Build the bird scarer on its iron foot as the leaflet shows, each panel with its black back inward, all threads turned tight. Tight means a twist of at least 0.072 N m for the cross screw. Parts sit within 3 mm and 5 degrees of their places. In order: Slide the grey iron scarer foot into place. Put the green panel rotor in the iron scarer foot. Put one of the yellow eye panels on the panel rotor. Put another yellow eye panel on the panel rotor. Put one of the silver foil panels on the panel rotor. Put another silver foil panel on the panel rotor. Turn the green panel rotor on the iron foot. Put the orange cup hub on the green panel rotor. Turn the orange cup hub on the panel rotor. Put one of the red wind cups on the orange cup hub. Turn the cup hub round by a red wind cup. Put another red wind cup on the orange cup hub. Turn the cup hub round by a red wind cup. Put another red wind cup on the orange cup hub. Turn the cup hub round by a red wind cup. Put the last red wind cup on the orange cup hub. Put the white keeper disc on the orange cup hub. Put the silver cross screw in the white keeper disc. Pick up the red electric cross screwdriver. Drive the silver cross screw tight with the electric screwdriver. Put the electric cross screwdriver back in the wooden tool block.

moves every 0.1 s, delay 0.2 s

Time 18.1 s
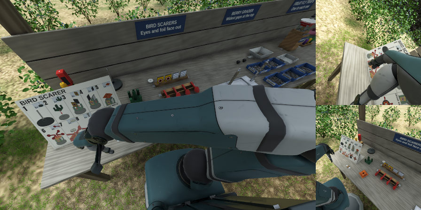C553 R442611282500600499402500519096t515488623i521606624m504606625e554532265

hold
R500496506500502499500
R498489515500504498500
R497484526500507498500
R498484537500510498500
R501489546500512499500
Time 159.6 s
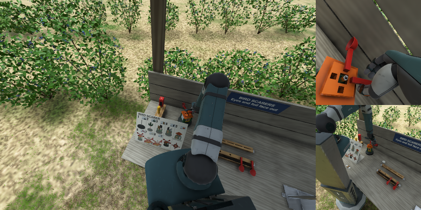C553 R582722400510599498521500598029t515525624i521568625m504569625e564587344

R492500506501483487500
R493501504501486489500
R495501503501489492500
R496500503501493494500
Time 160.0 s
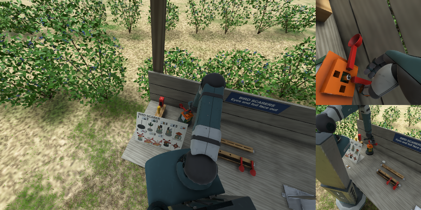C553 R580722404532594504489500599029t515525624i521568625m504569625e561588345

R498500501501496496500
R499500501501497498500
R499500500500499499500
hold
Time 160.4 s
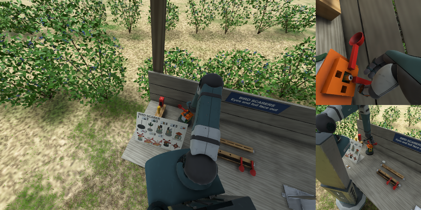C553 R579722405539591509479500598029t515525624i521568625m504569625e560589346

hold
hold
R501499499t500502500i500499500m500499500
R503496497t501512498i499493499m500496499
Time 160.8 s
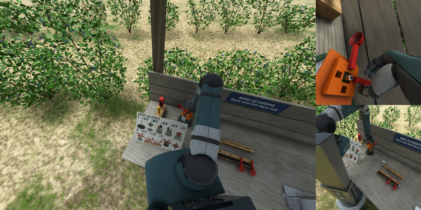C553 R579722405540591509479500598029t515525624i521568625m504569625e560589346

R503489497500501500500t502522494i499486496m500492498
R502482497t502525492i499484495m500491497
R500479492501503502500t499491502i500506502m500503501
R501480484503506504500m500506502
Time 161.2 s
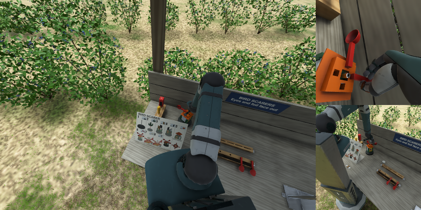C553 R579719404540591508479500598006t517540621i521558623m504563624e560587345

R507482473505511506500
R514484463505515508500
R524488454506520509500
R533493450506523510500
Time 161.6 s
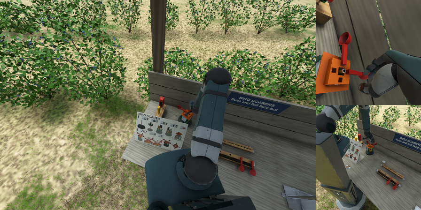C553 R580712397536593509488495599023t515528624i521566626m504567625e561578341

R539498450506524509500
R542501451506524508500
R544505452505525508500
R545508454505525508500
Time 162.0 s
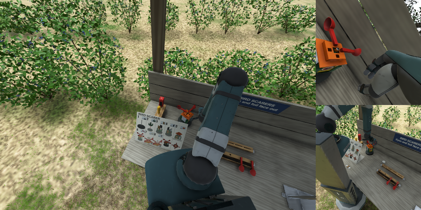C553 R594709375524597508525486596026t515526624i521567626m504567625e571573334

R547510455505525507500
R547513455505525507500
R547515455506525506500
R547516455506525506500
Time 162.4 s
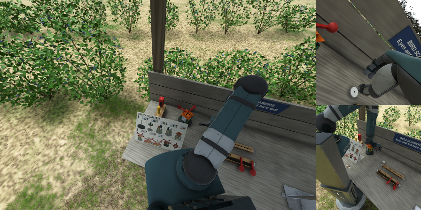C553 R609711359516598509556484581026t515526624i521567626m504567625e586576326

R547517456506524506500
R547519456506524506500
R546521457507524505500
R545522457507524505500
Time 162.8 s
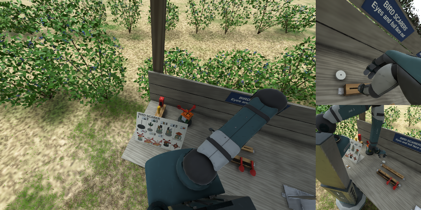C553 R630719339510599513585485551026t515526624i521567626m504567625e600582315

R544523456507524505500
R544525456508523505500
R542527456508523505500
R540528457509523505500
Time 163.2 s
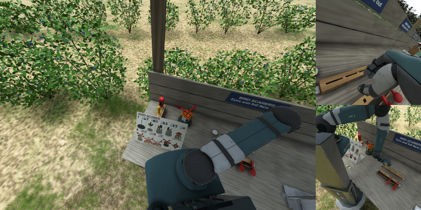C553 R648728321508597522598489517026t515526624i521567626m504567625e612591302

R536527459509522505500
R530526462509520504500
R522522469507516503500
R515517478505511502500
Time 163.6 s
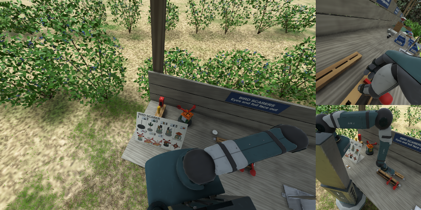C553 R662738307508595531599496487026t515526624i521567626m504567625e619603289

R508509488503506501500
hold
R500500498
hold
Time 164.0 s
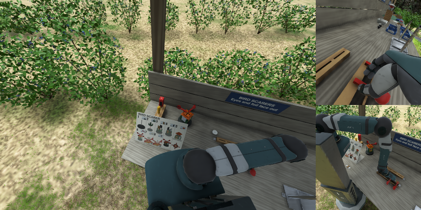C553 R669745298511592537595501469026t515526624i521567626m504567625e621611282

R500502499
R500510500
R500517500
R500517500
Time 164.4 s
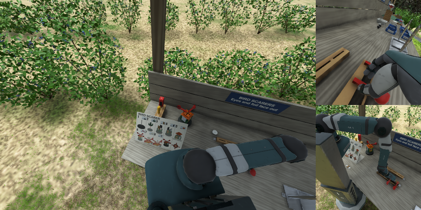C553 R669746298511592537595501469026t515526624i521567626m504567625e621611282

R500512500
hold
R500501499
hold
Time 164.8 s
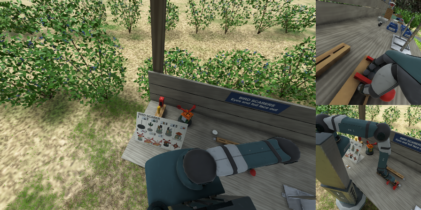C553 R669752298511592537595501469026t515526624i521567626m504567625e621618282

hold
Rt500505500i500494500m500495500
hold
Ri500493500m500495500
Rt500504500i500493499m500495500
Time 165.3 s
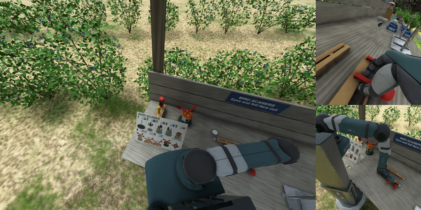C553 R669752298511592537595501469021t515528624i521564626m504565625e622618282

Ri500493499m500495500
Rt500504500i500494500m500495500
Rt500499500i501500500m500495500
Rm500495500
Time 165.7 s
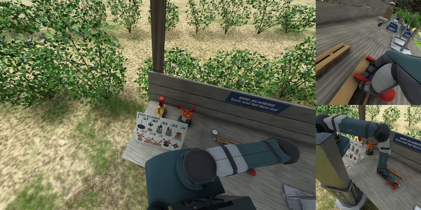C553 R669752298511592537595501469011t515532624i521557626m504559625e622618282

Rt500504499i500495498m500499499
Rt500510498i499492498m500500499
Rt501514496i499489497m500498498
Rt501514496m501496498
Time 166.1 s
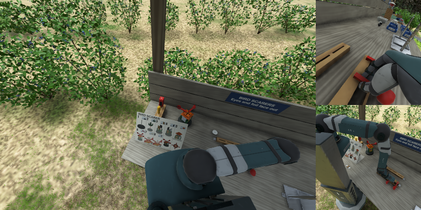C553 R669752298511592537595501469009t516532624i521556626m504556626e621618282

Ri499489496
hold
Rm500496498
hold
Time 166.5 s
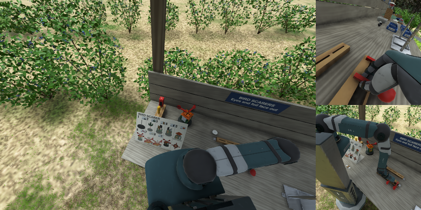C553 R669752298511592537595501469008t515534624i521556626m505556625e621618282

hold
R499494501
R499487501
R498484502
R495485504500499500500
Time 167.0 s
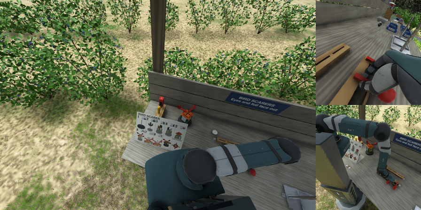C553 R669751298511592537595501469008t515534624i521556626m504556625e621617282

R488484511499497500500
R479482518499494501500
R471479526499493501500
R465476531500491501500
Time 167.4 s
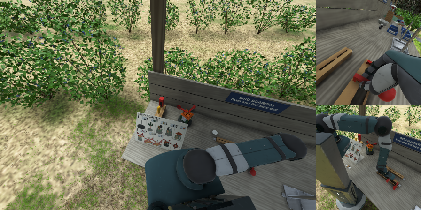C553 R665744301510592537596501472007t515534624i521556626m504556625e621610284

R462475534500490501500
R462475536500490501500
R462476537501489500500
R462476538501489500500
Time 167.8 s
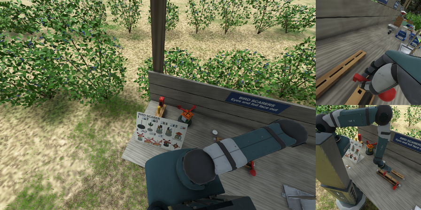C553 R650734313504593537599502485007t515534624i521556626m504556625e617599293

R461478539501488501500
R461479540501488501500
R461481541501487501500
R461482541501487500500
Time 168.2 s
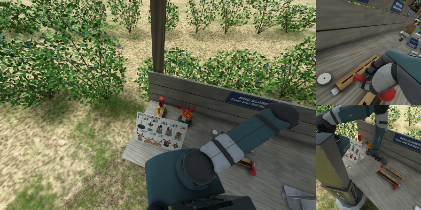C553 R634724328498593538600502501007t515534624i521556626m504556625e610589304

R460484541501487500500
R460486542501487501500t503513496
R460489543501486501500
R459491543501486500500
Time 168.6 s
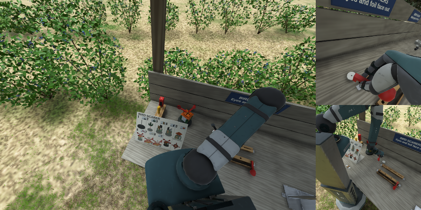C553 R620717343492592538598502518007t515534624i521556626m504556625e599582316

R458494542501486500500
R459495543501486501500
R459498543500486501500
R459501543500486500500
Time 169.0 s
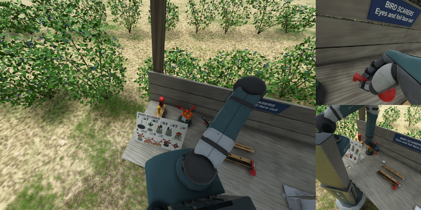C553 R603714360484592536593502537007t516534624i521556626m504556625e586578327

R461504540500487500500
R464506537500488500500
R471507529499491500500
R479506520499493500500
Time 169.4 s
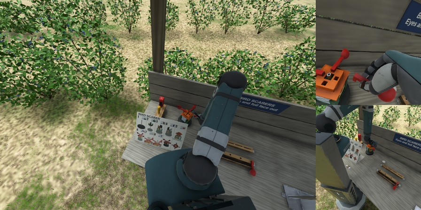C553 R585714379476592531582502557007t516534624i521556626m504556625e574578336

R488503511
hold
hold
hold
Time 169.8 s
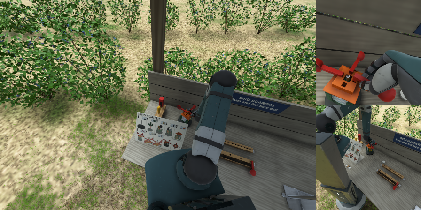C553 R578716386473592528577503564007t516534624i521556626m504556625e567581340

R500501500500498498500
R500502501500496496500
R501501501501497497500
R501501501501498498500
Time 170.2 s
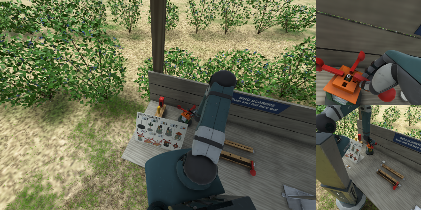C553 R578716386475593528576501565007t516534624i521556626m504556625e567581340

R500501500500498498500
R500501500500498498500
hold
hold
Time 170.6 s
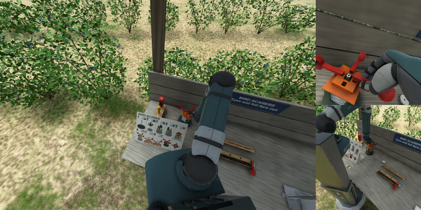C553 R578717387477593527573498568007t516534624i521556626m504556625e567582341

hold
R500502500
R500505500
R500505500
R501504501
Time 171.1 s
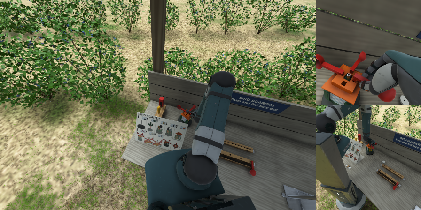C553 R578718387477593527573498568007t516534624i521556626m504556625e567583341

hold
R500501500
hold
hold
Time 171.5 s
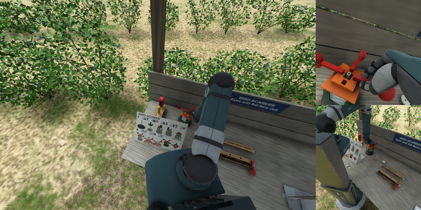C553 R578719387477593527573498568007t516534624i521556626m504556625e568584342

hold
R500504498501502501500
R500507498501503502500
R500506498501503502500
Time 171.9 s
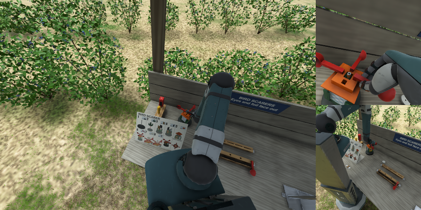C553 R578719387477593528573498568007t516534624i521556626m504556625e568584342

R501503499
R501502499500501501500
hold
R500500500
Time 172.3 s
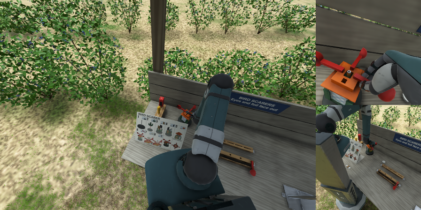C553 R578722386476592530576499565007t516534624i521556626m504556625e568587342

hold
Rt502510497i499492497m500498499
Rt501503499i500497499m500499500
Rt500499500i500501500m500501500
Rt500497500i500503500m500503500
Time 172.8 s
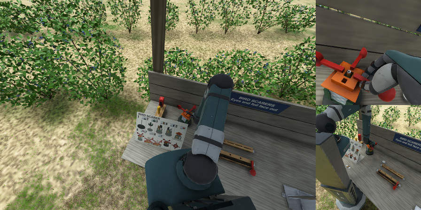C553 R578722386476592530576499565008t516534624i521556626m504556625e568587343

Rt500495500i500505500m500505500
Rt500490500i500513499m500511500
Rt500494500i500510499m500509500
Rt500498500
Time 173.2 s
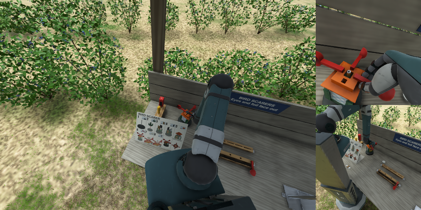C553 R578722386476592530576499565014t515530624i521559626m504559625e568587343

hold
hold
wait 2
R500500500499498498500
R500500500498495496500
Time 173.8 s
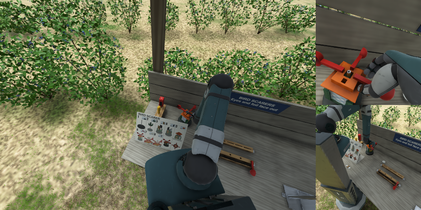C553 R578722386476592530576499565029t515525624i521569625m504568625e568587343

R501499501496493495500
R501499501494491493500
R501499501493487491500
R501499501492485489500
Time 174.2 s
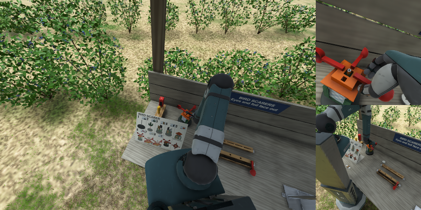C553 R578722386478594525572498570029t515525624i521569625m504568625e568586342

R501500501491483488500
R502500501491482488500
R503500503492484490500
R505499506494487492500
